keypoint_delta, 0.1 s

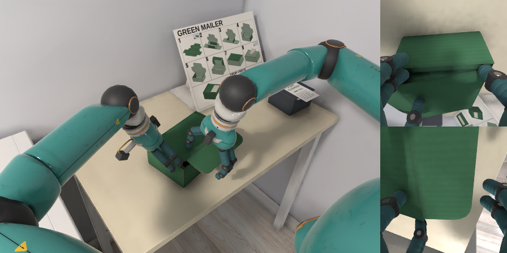R 48 521 504, -21 96 18, 73 28 -62, 95, tips 0 -57 146, 12 56 147, -12 55 147. L -68 527 522, 28 91 31, -68 -5 73, 88, tips 0 53 145, 12 -51 147, -12 -53 146. Base. Camera 617, 1 64 77, 100 -2 0

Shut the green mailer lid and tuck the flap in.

R499500503494498503500503497t500500500i500500500m500500500 L501510501501502494495501500t500499500i500500500m500502502
